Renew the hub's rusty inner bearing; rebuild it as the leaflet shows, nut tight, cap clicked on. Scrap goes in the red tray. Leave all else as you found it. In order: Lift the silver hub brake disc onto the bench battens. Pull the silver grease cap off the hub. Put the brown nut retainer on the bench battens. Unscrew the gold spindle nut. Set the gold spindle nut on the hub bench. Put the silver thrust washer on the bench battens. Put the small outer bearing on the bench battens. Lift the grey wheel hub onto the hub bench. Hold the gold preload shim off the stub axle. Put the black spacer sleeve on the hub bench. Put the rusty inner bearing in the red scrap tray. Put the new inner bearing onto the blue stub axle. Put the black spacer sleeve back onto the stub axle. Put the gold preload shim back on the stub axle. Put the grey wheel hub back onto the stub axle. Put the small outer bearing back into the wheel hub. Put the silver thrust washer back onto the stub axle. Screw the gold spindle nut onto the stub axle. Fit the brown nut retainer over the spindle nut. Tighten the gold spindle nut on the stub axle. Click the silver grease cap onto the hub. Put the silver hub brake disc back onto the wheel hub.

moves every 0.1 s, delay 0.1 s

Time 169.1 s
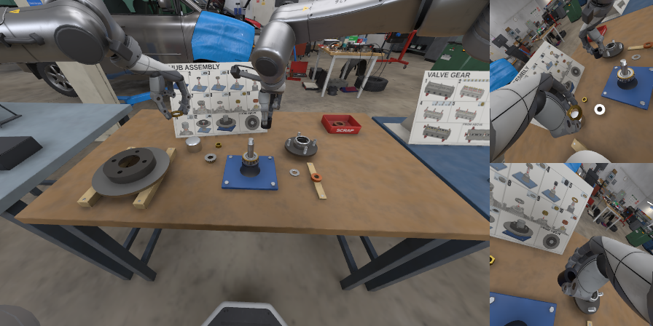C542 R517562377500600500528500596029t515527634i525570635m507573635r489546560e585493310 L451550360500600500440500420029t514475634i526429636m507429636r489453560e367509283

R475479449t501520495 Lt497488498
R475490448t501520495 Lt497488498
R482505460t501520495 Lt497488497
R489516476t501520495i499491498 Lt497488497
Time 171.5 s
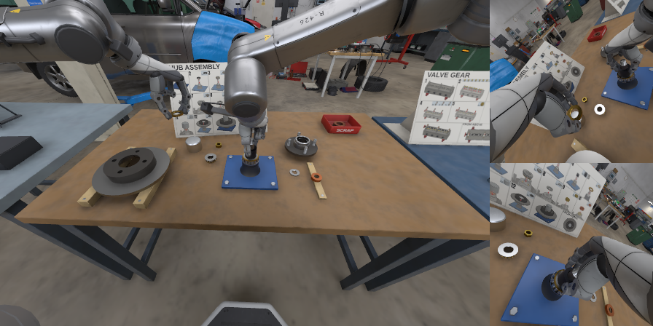C542 R504576351500600500528500596029t515527634i526570635m507573635r489546560e575489310 L451550360500600500440500420030t514475634i526429636m507429636r489453560e367509284

Rt500501500i500499500m500499500 Lt496488497
Rt500499500i500501500m500501500 Lt496488497
Lt496488497
Ri500501500m500501500 Lt496488497
Rt500499500i500501500m500501500 Lt496488497
Rt499496500i500505500m500505500 Lt496488497
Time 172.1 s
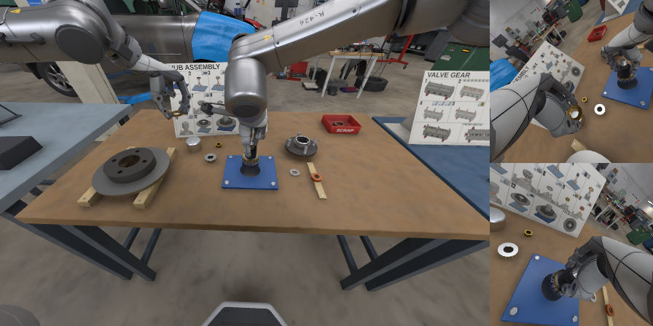C542 R504576351500600500528500596033t514524634i526571636m507575635r489546560e575489310 L451550360500600500440500420029t514475634i526429636m507429636r489453560e367509284

Rt499492500i500512500m500508500r500498505 Lt496488497
Rt498491500i500513500m500510500r500497507 Lt496488498
Rt498490500i500513500m500511500r500497507 Lt496488498
Rt498490500i500511500m500511500r500499506 Lt496488498
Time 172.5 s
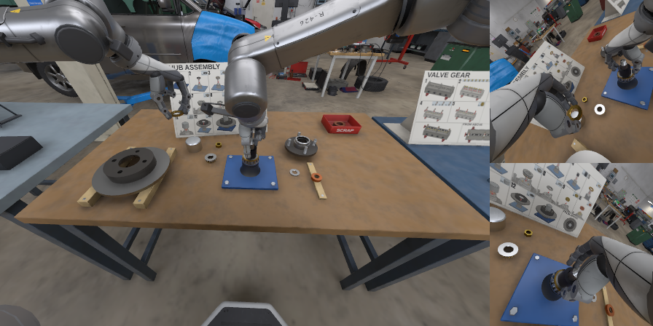C542 R504576351500600500528500596052t513516634i526584636m507584635r489544566e575489310 L451550360500600500440500420030t514475634i526429636m507430636r489453560e367509284

Rt499494500m500507500r500500504 Lt496488497
Lt496488497
Lt496488497
R501494499r500500501 L504494498t496488497
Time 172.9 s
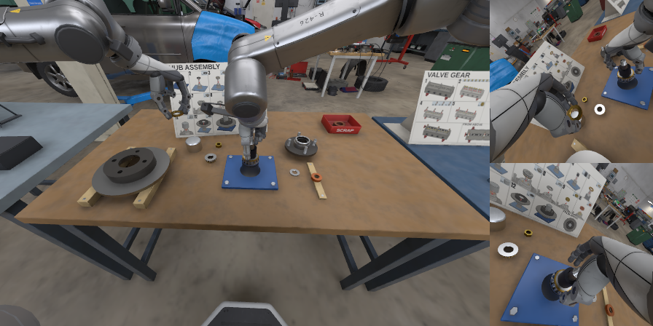C542 R504576351500600500528500596068t512509634i526593636m507593635r489543570e575489311 L451550360500600500440500420029t514475634i526429636m507429636r489453560e367509284

R501484499 L509485497t496488497
R501473499 L518481496t496488497
R501466499 L529487494t496488497
R508465503500502500500 L536495493t496488497
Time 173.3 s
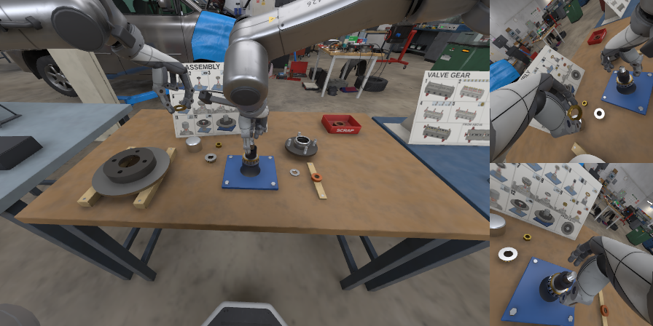C542 R504568351500600500528500596068t512509634i526593636m507593635r489543571e576487309 L456545359500600500440500420029t514475634i526429636m507429636r489453560e370507285

R522468512500506500500 L538498493t496488497
R539477521500511500500e522497490 L538499493t496488498e521491520
R552489528500514500500e525502493 L539500493t496488498e522491519
R558496531500516500500 L539499492t496488498
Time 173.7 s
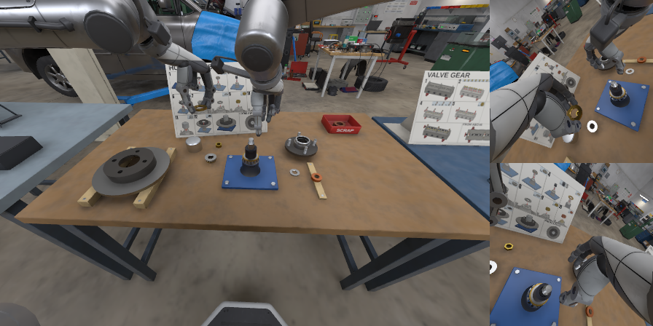C542 R515557358500600500539500592068t512509634i526593636m507593635r489543571e583484304 L471544356500600500440500420030t514475634i526429636m507430636r489453560e377504293

R560500532500517500500 L538499492t496488497
R559504533501517499500 L538499493t496488497
R558510532501516499500 L538500493t496488497
R552523528501514499500 L537504493t496488497
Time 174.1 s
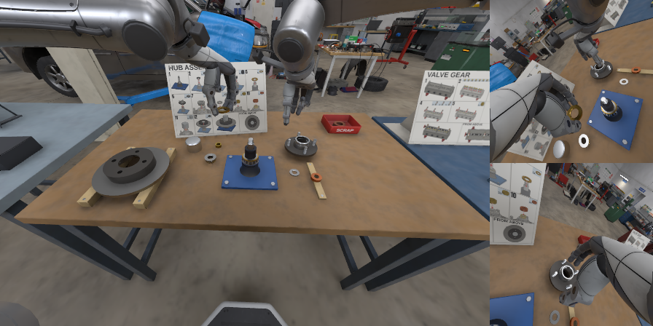C542 R539558372500600500560501580068t512509634i526593636m507593635r489543571e594488302 L487544354499600500441500420029t514475634i526429636m507429636r489453560e387501301

R542540522501512499500e509521511 L535510493t496488497e526497517
R527548515501508499500e503522514 L530517493t496488497
R513544507e500520514 L524524494t496488497
R504531502501501500500e498514511 L516529496t496488497
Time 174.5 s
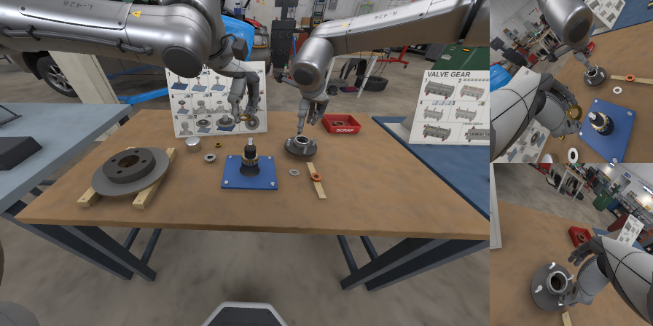C542 R555574380500600499571500570068t512509634i526593636m507593635r489543571e598496306 L501550351499600500440499420029t514475634i526429636m507429636r489453560e397499308

R500514499e498507506 L508530497t496488497
L503524497t496488498
R499499498 L501511498t496488498
Lt496488498
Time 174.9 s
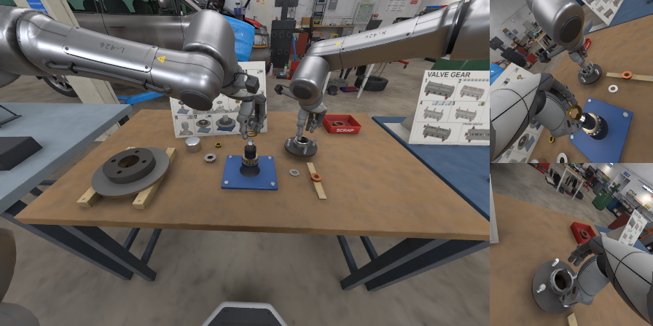C542 R556580381500600500571500570068t512509634i526593636m507593635r489543571e599499308 L505561351500600500441500420030t514475634i526429636m507430636r489453560e401504313

Lt496488497
Lt496488497
Lt496488497
L499499499t496488497
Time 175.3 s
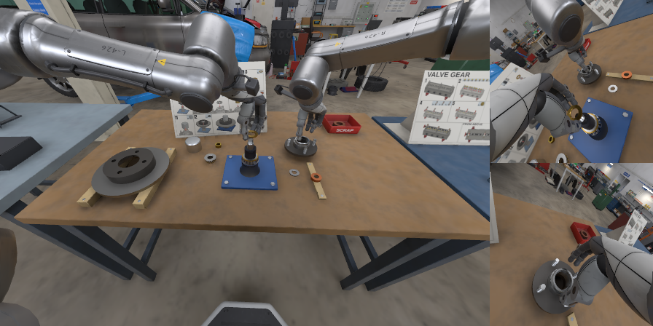C542 R555580381500600500571500570068t512509634i526593636m507593635r489543571e599499308 L505561351500600500440500420029t514475634i526429636m507429636r489453560e401505314

R499498499 L498499499t496488497
R498498499 Lt496488497
Lt496488497
Lt496488497
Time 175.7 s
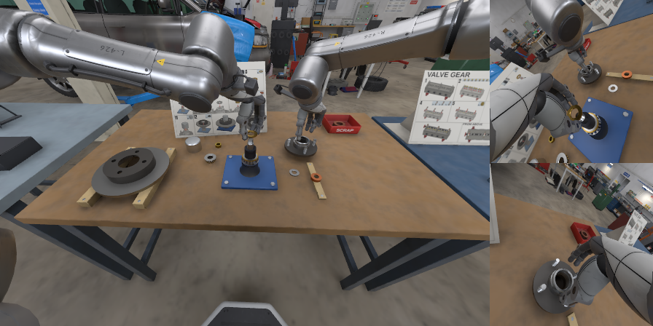C542 R555580381500600500571500570068t512509634i526593636m507593635r489543571e598499308 L504561351500600500440500420029t514475634i526429636m507429636r489453560e401505314

Lt496488497
R500500499 L500500499t496488498
R500509499 L500506499t496488498
R500518499500499500500 L499513499t496488498
R500524500 L499518499t496488497
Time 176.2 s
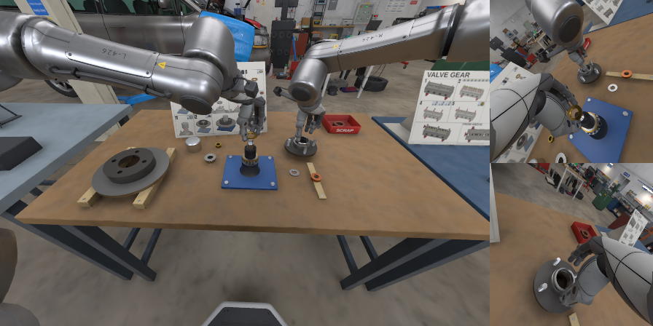C542 R555583381500600500571500570068t512509634i526593636m507593635r489543571e598500309 L504563351500600500440500420030t514475634i526429636m507430636r489453560e401505314

R499523500500499500500 L500517499t496488497
R499514499 L501511500t496488497
R500504498 Lt496488497
R500499498 L499500499t496488497
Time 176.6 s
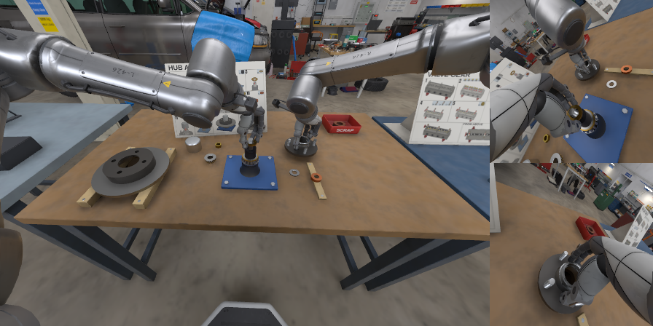C542 R555591381500600500570500571068t512509634i526593636m507593635r489543571e598504311 L504569351500600500440500420030t514475634i526429636m507430636r489453560e401509316

Lt496488497
L499500498t496488497
L499500497t496488497
L500500497t496488498
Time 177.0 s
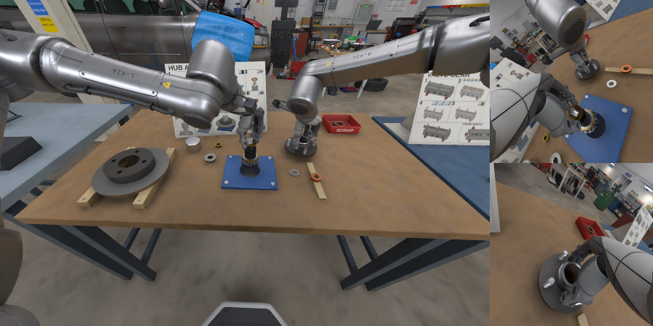C542 R555591381500600500570500571068t512509634i526593636m507593635r489543571e598504311 L504569351500600500440500420029t514474634i526429636m507429636r489453560e400510316

Lt496489498
L501500498t496489498m500504499
L502500499t496489498
L501500500t496489498
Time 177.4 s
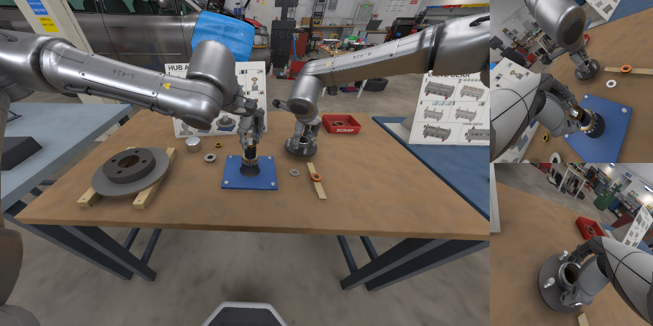C542 R555591381500600500570500571068t512509634i526593636m507593635r489543571e598504311 L504569351500600500441500420030t514474634i526428636m507429636r489453560e401510316

L500500500t496488497
L499501499t496488497
L499503498t496488497
L500506498t496488497
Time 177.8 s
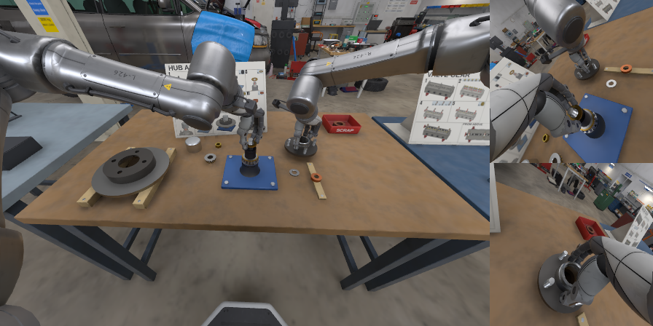C542 R555591381500600500570500571068t512509634i526593636m507593635r489543571e598504311 L504570351500600500440500420029t514475634i526429636m507430636r489453560e401510316

L500508499t496488497
L500507499t496488497
L500503499t496488497
Lt496488498
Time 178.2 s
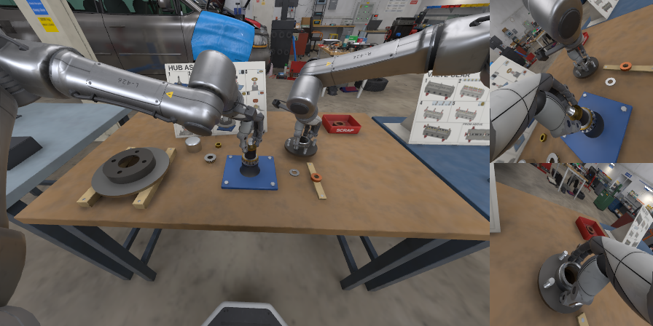C542 R555591381500600500570500571068t512509634i526593636m507593635r489543571e598504311 L504573351500600500440500420029t514475634i526429636m507429636r489453560e401512317

Lt496488498
Lt496488498
Lt496488497
Rm500499500 Lt497492498i499505498m500502499
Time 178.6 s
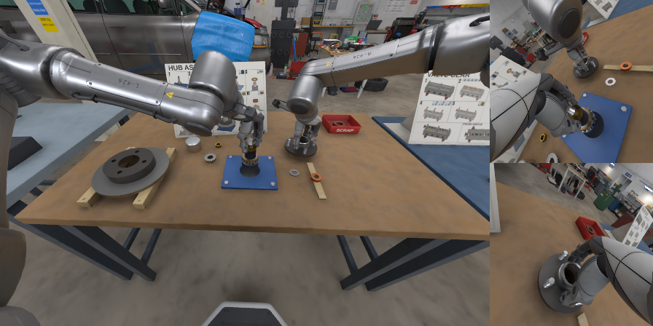C542 R555591381500600500570500571068t512509634i526593636m507593635r489543571e598504311 L504573351500600500440500420029t514475634i526429636m507429636r489453560e401512317

Rt501504500i500496500m500495500 L500500498t499497500i500502500m500501500
Lt500501500i500499500m500499500
Ri500496500m500495500
Rt501504500i500495500m500495500 Lt500501500m500499500
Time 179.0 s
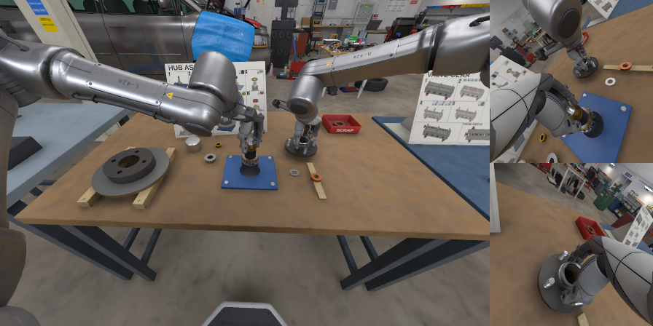C542 R555591381500600500570500571060t512512634i526589636m507588635r489543571e598504311 L504573351500600500440500420032t514476635i526427636m507428636r489453560e401512317

Ri500495500m500499500 Lt500501500i500499500m500499500
Rt500499500i500495500 Lt500503500i500497500m500497500
Rt500508499i499496499m500495499 Lt499505500i500492500m500492500r500501503
Rt503533493i498485497m499483495r500501498 Li500492500m500492500r500502506
Rt506554481i497473494m499473491r500500497 Lt500502500r500503507
Rt507560475i497469492m499469489r500500497 Lt500499500i499498500r500502507
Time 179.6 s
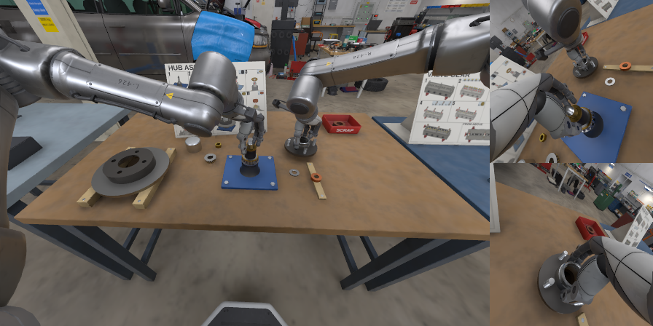C542 R555591381500600500570500571055t513515634i526585635m507586635r489543571e598504311 L504573351500600500440500420044t513481635i526420636m507421636r489454563e401512317

Rt508560474i497467491m499467489r500500497 Li499500500r500501505
Rt508560473m499467488r500500497
Rt508560473i497466491r500500497 Lr500500502
Rt508560473r500500497
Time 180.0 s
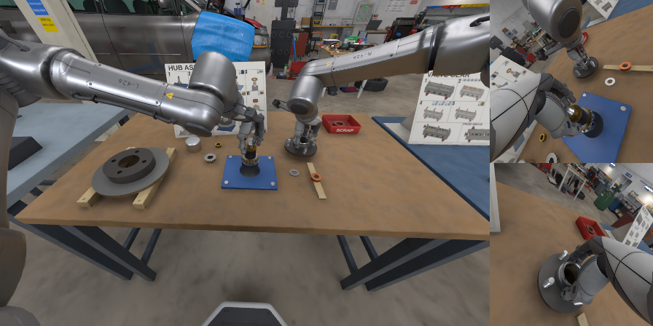C542 R555591381500600500570500571053t513516634i526585635m507585635r489544567e598504311 L504573351500600500440500420045t514480635i525419636m507419636r489457570e401512317

Rt508560473i496467491r500501497
Rt508560473r500501497
R499498500t508560473r500501497 L499499499
R499493499t508560473r500501498 L499492499t500503499i500497499m500496499
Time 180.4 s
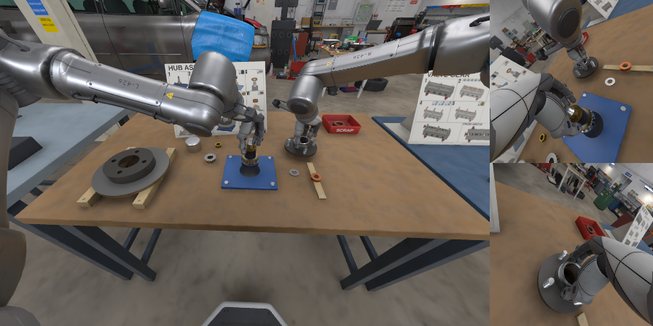C542 R555591381500600500570500571053t513516634i527584635m508585635r489544563e598504311 L504573351500600500440500420045t514480635i525419636m507419636r489457571e401512317

R499485499t508560473 L499483499
R498469499t508560473r500502499 L500474499i500497500e501484493
R496452497t508560472 L498469498e500481491
R491435492t508560472 L484468503
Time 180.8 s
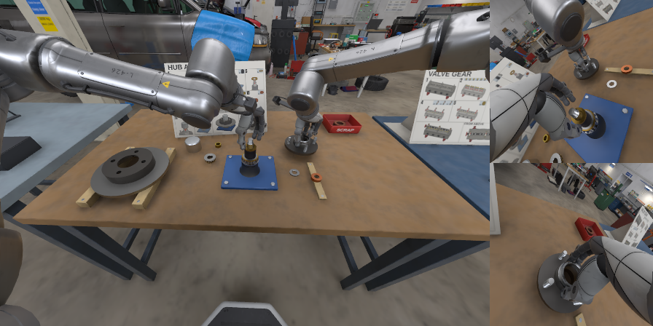C542 R555586380500600500570500571053t513516634i527584636m508585635r489546561e598502309 L504568350500600500440500420051t513482634i525416635m507415635r489457571e400508314

R484430489t508560472 L466472512
R472435484t508560472 L450488520
R462445478t508560472e476475494 L441506524
R453457473499501500500t508560472e469477497 L442524524
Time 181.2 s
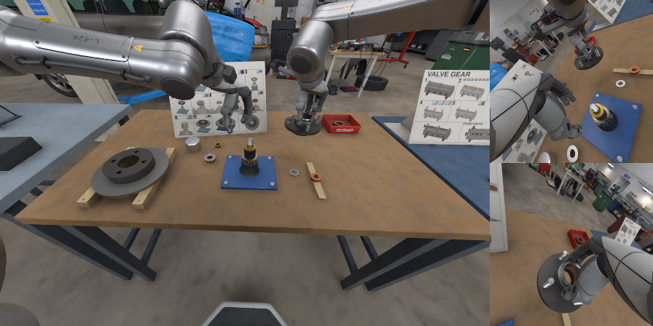C542 R549562377500600501570500571053t513516634i527584636m508585635r489547560e596491304 L492558356500600500440500420052t513483634i525415635m507415635r489457571e391505308

R448467469t508560472e464481500 L448537521
R445480466500501500500t508560472e460486503 L460550515
R444488465500501500500t508560472e457488505 L473558510
R443494465500501500500t508560472e455491506 L486554505
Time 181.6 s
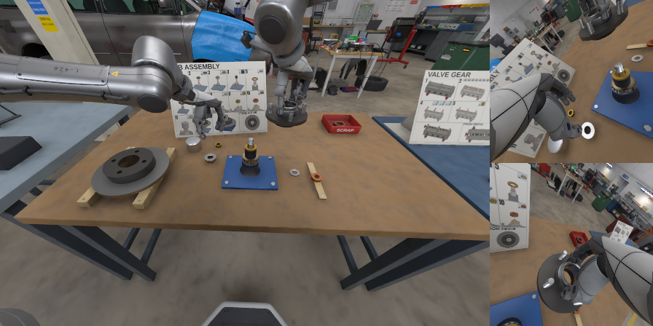C542 R529549365500600500571500570053t513516634i527584636m508585635r489547560e584482302 L471572365500600500440500420052t513483634i525415635m507415635r489457571e378516301

R446497466500501500500t508560472e455494505 L494542501
R460506474499501500500t508560472e464500506 L499523498
R477513483t508560472e476505507 L501508498
R491511492t508561472e488506507
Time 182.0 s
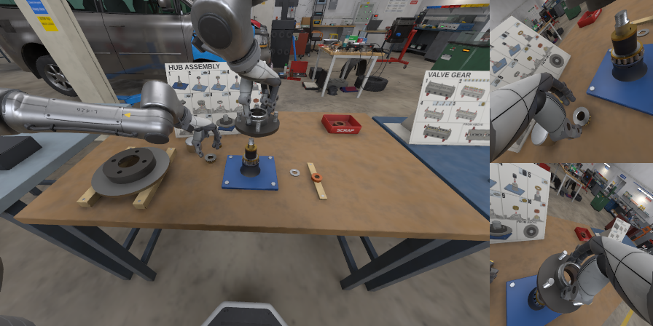C542 R507550352501600500572499569053t513515634i527584636m508585635r489547560e567479303 L467590366500600500440500420052t513483634i525415635m507415635r489457571e376525302

Rt508561472e496503504
Rt508561472
Rt508561472
Rt508561472
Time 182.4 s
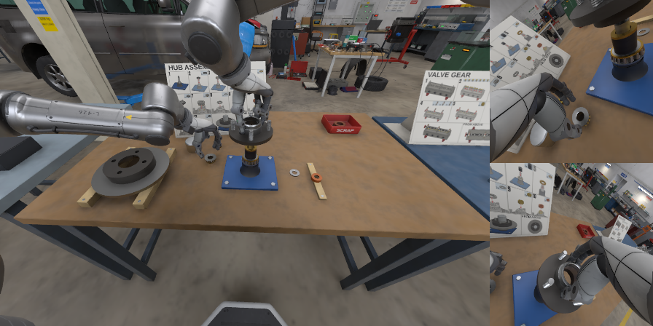C542 R504555350500600500572500569053t513516634i527584636m508585635r489547560e564481305 L467591367500600500440500420052t513483634i525415635m507415635r489457571e375526303

Rt508561472
R502495499t508561472
R503495498t508561472 L502498498
Rt509561472 L502498498
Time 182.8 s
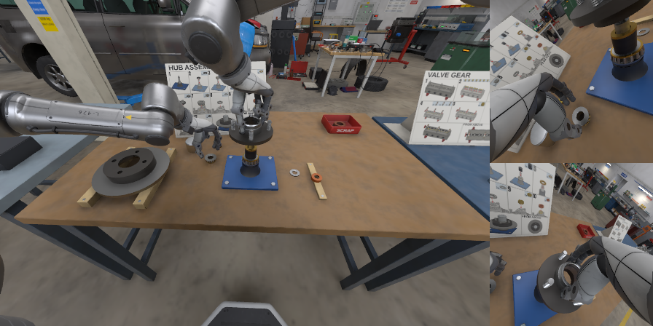C542 R504555350500600500572500569053t513516634i527584636m508585635r489547560e564481305 L467591367500600500440500420052t513483634i525415635m507415635r489457571e375526303

R501494498t509561472
Rt509561472
Rt509561472
R501500498t509561472 L501505498
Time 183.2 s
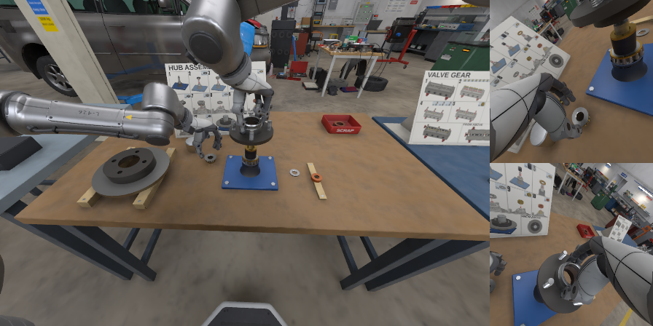C542 R504555350500600500572500569053t513516634i527584636m508585635r489547560e565481305 L468591366500600500440500420052t513483634i525415635m507415635r489457571e375526303

R501510498t509561472 L502516498
R501520499t509561472 L503521498
R501524499t509561472 L502513499
R502523499t509561472
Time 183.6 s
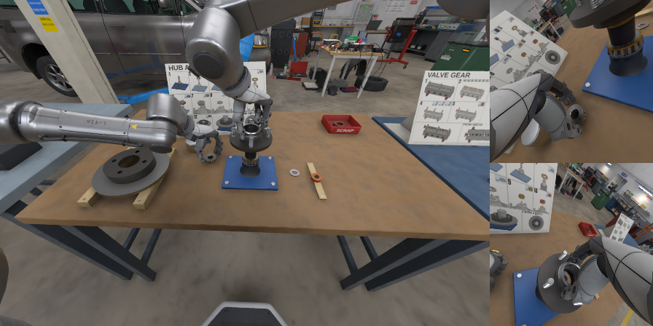C542 R504562350500600499572500569053t513516634i527584636m508585635r489547560e564483307 L468597366500600500440500420052t513483634i525415635m507415635r489457571e376529304

R502521497t509561472e494511508
R501519497t509561472e494510508
R500515498t509561472e495509507
R501509499t509561472e497507505
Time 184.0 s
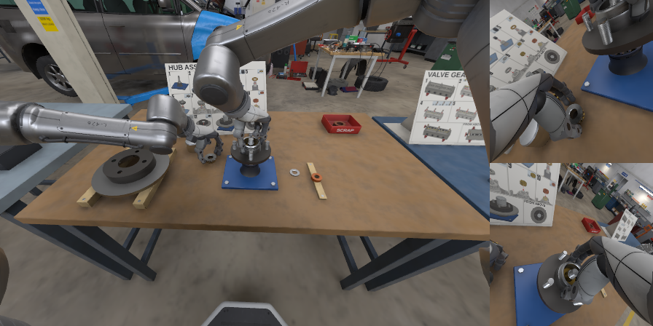C542 R505573350500600500572500569053t513516634i527584636m508585635r489547560e562487310 L468597366500600500440500420052t513483634i525415635m507415635r489457571e375530304

Rt509561472e498504503
Rt509561472
Rt509561472
Rt509561472m498468488
R501495499t509561472
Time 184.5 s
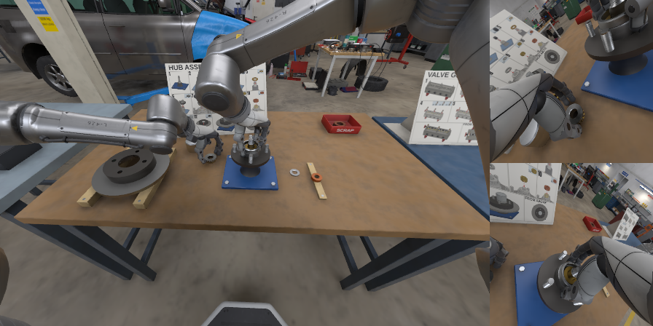C542 R505575350500600499572500569053t513516634i527584636m508585635r489547560e562489312 L468597366500600500440500420052t513483634i525415635m507415635r489457571e376530304

Rt509561472
Rt509561472
Rt509561472
Rt509561472
Rt509561472
Rt509561472
Rt509561472
R501499498t506549483i496475494m499475492 Lt500498500i500502500m500501500
Rt501518498i499491499m500491498 Lt501495500i500505500m500505500
Rt500499500i501500500m500500501 Lt501495501i500505500
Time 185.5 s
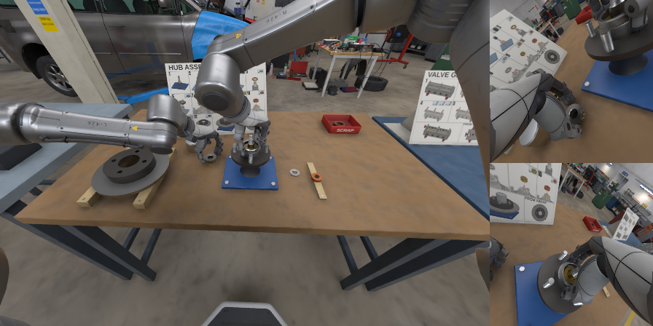C542 R505575350500600500572500569053t513516634i526584636m507585635r489547560e562489312 L468597366500600500440500420051t513482634i525416635m507415635r489457571e376530304

Ri501500500m500501500 Li500505500m500505500
Ri500501500 Lt500502500i500505500m500505500
Rt500500499 Li500505500
Rt500498500i500502500m500502500 Li500505500m500505500
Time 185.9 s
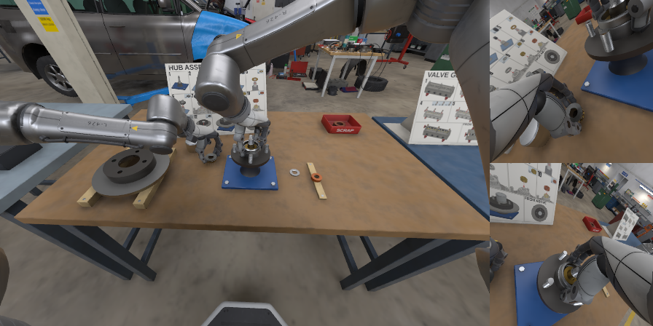C542 R505575350500600500572500569058t512513634i527586636m507587636r489547560e562489312 L468597367500600500440500420041t514479634i525422636m507421635r489457571e376530304

R501499499t499496499i499506499m500506499r500499503 Li500506500m500505500
Rt499494499i499510499m500510499r500497506 Li500500499
Rt499495500r500497507 Li500499500m500505500
Rt500499500i499503500m500504500r500498507 Lt501493500i500503500m500501500
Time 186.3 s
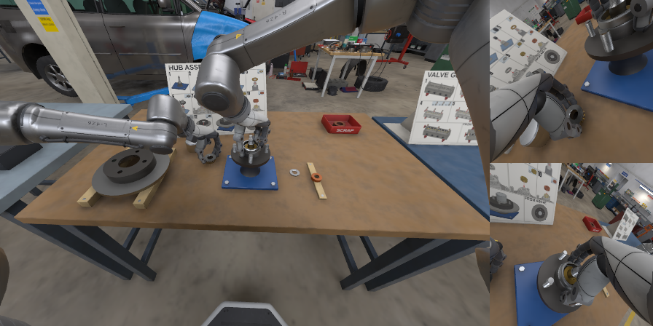C542 R505575350500600500572500569064t512510634i526590635m507591635r489546562e562489312 L468597367500600500440500420040t513482634i526427636m507426635r489457571e376530304

Rm500499501 Lt501486498i499508499m500504498r500500497
Rt500502500i500497500m500498500r500500503 Lt501486498
Rm500497500 Lt501489498i499505498r500500497
Rm500497500r500500501 Lt501488498i499507498m500505498r500500497
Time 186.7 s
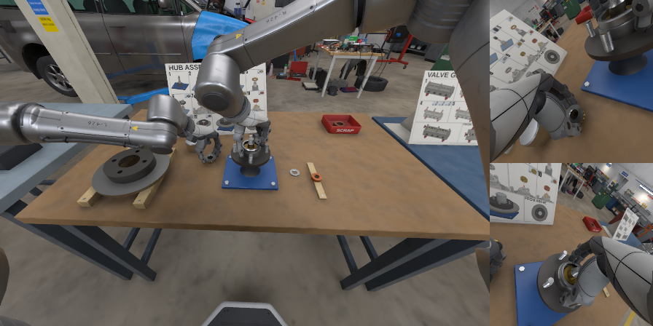C542 R505575351500600500572500569072t512508633i525595635m507596636r489543570e562489312 L468597367500600500440500420037t514480634i525427636m507427635r489457570e376530305

Ri500499500 Lt501486498i499508498m500506498r500500497
Lt501486498r500500497
Lt501485498r500500497
Lt501485497r500499497
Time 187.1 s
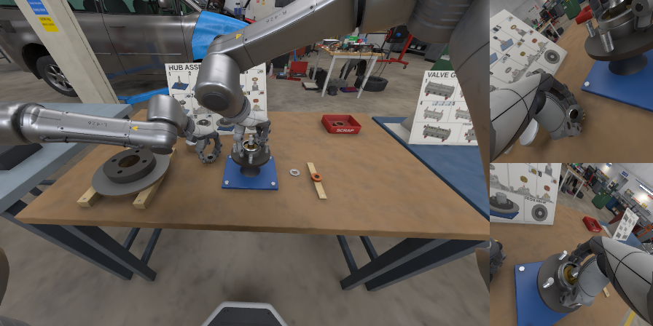C542 R505575350500600500572500569068t512508634i526593635m507593636r489543571e562489312 L468597367500600500440500420037t514480634i525427635m507427635r489456565e376530305

R501498499t500502501i500497501m500498500 L501497499t501484497m499507498r500499497
R501490499t501506501i500493501m500495500 L501492499t501484497i499509498
R501480499t501509500i500491500m500492499 L501484499t501484497r500499498
R501470498t502510500i500489500m500490500 L502471498t501483497
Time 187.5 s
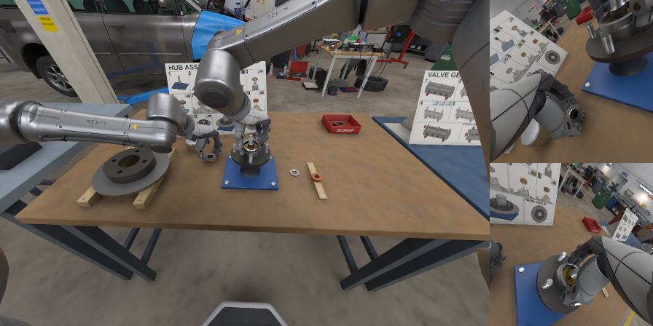C542 R505573350500600500572500569064t512510634i526590636m507591636r489543571e562488311 L468596366500600500440500420036t514479634i525427635m506427635r489455562e376529304

R504465498501499500500t501508500i500495500m500495500 L504459498t501483497r499499499
R520467498501493501500t500503500i500496500m500495500 L509448496t501481496i499511497m500508497r499498499
R538474498501486502500t500503500 L515441493t501480496m500509497e511469498
R556491498501480503500t500503499i500496499m500497499 L526442489t501480496e517468502
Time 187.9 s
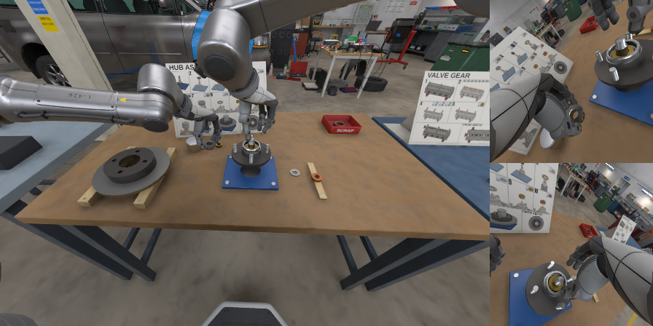C542 R508561350500600500570500572045t514520634i526581636m507582635r489543571e569483306 L470581366500600500440500420036t514479634i526427636m506427635r489454561e377521302

R564509497501477503500t500501500i500499500m500499500 L535448486t501480496e523470507
R562528498501477502500 L544459482t501480496e529475513
R553541498501480502500 L550469479t501480496m500508497e534479517
R538553498501485501500 L553481476t501480496e539483520
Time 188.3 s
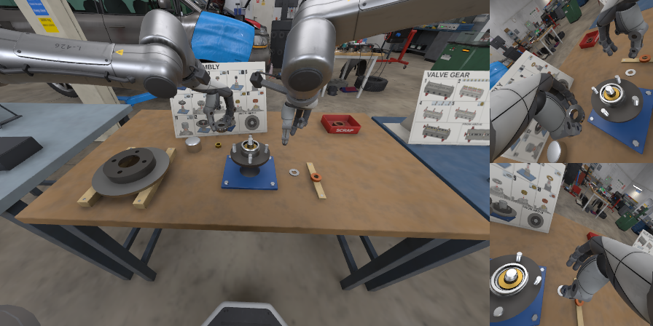C542 R534566350496600501541500591042t514522634i526579635m507580635r489543571e600487298 L485558360500600500441500420036t514479634i526427635m507427635r488453560e385509305

R526558498501491501500 L552491477t500480496e540487520
R513552498501495501500 L538506482t500480496
R505540498e500517513 L521517489t500480496
R500522498 L507514495t500480496
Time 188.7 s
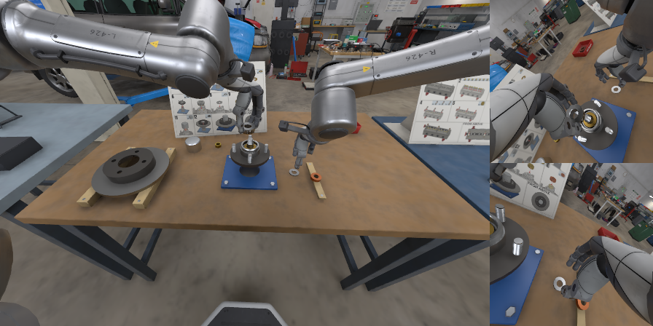C542 R543588350494600502528500596042t514521634i526579635m507580635r489543571e613499298 L503557352499600500441500420036t514479634i526427635m507427635r488453560e399503312

R499507499500500499500 L501505498t500480496
L500499498t500480496
Lt500480496
Lt500480496
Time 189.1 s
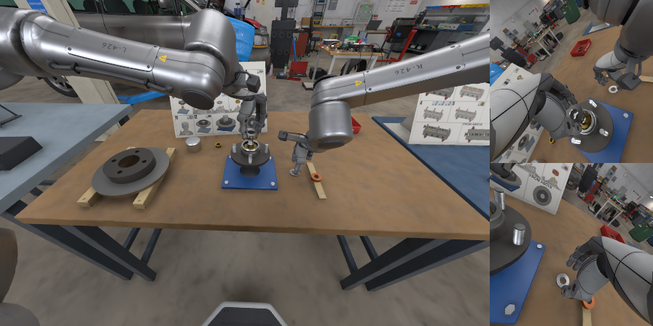C542 R544592350494600502528500596042t514521634i526579635m507580635r489543571e612501300 L505560351500600500440500420036t514479634i526427635m507427635r488453560e402505314

Lt500480496
R498499500 L498499500t500480496
L498500500t500480496
Lt500480496
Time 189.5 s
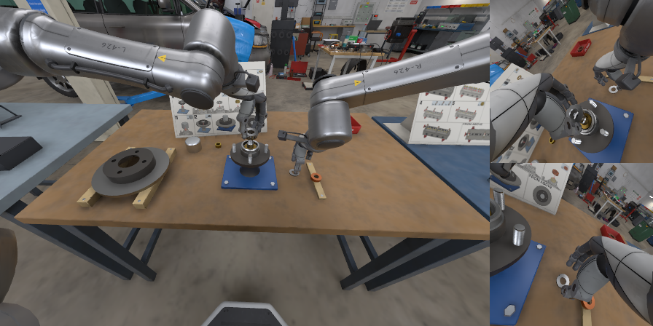C542 R543592350494600502528500596042t514521634i526579635m507580635r489543571e612501300 L505560351500600500440500420036t514479634i526427635m507427635r488453560e401505314

Lt500480496
Lt500480496
Lt500480496
R500506499 L500502499t500480496
R501517499 L500507499t500480496
R501520500 L499512499t500480496
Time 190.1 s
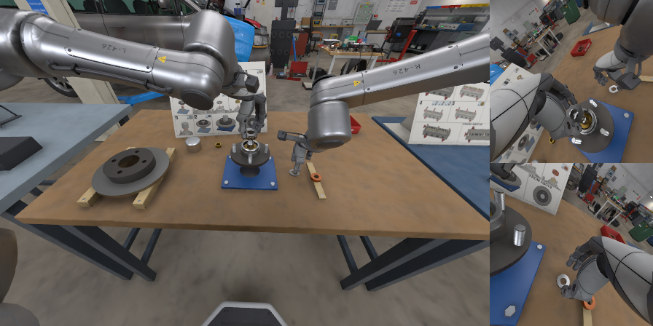C542 R543593350494600502528500596042t514521634i526579635m507580635r489543571e612501301 L505561351500600500440500420036t514479634i526427635m507427635r488453560e401505314

R500512500 L499514499t500480496
L500513498t500480496
L500513498t500480496
L499510499t500480496
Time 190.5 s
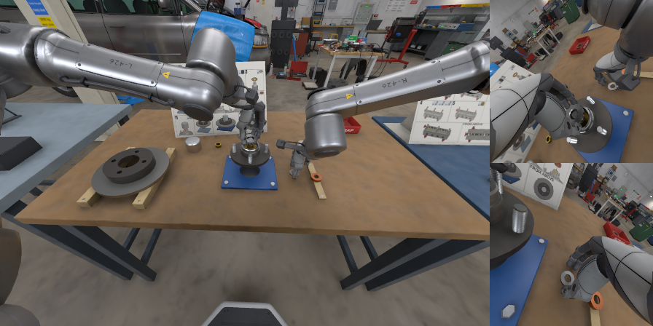C542 R543598350494600502528500596042t514521634i526579635m507580635r489543571e611504303 L505566351500600500440500420036t514480634i526428635m507427635r488453560e401508316

Lt500480496
R500499499 Lt501480496
Lt501480496
Lt501480496
Rt501504500i500496500m500497500 Lt500490498i499505499m500504499
